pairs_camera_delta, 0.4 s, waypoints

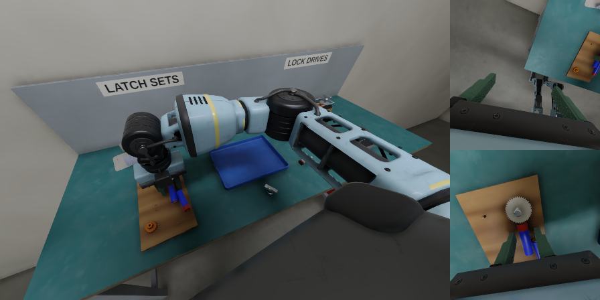R -161 114 449, 0 69 72, 90 -31 30, 36. L -424 108 111, 0 70 72, 89 -33 32, 110. Base. Head -28 46. Camera 429, 0 -70 -72

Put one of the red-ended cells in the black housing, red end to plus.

R: position x=+0 y=+1 z=+2 grip=-27 | base forward=+0 left=+0 turn_left=+0.0
